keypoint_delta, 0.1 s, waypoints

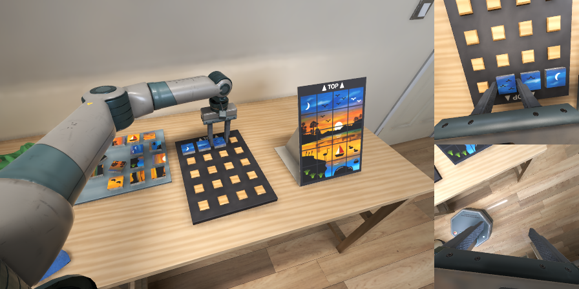R 538 337 99, 0 100 0, 96 0 -29, 128. L 5 580 618, 0 100 0, -96 0 -29, 55. Base. Head 17 44. Camera 611, 0 70 72, 100 0 0

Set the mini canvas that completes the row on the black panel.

R500500500500500500500500500 L501485499498500501498500501 B500500500 E499500
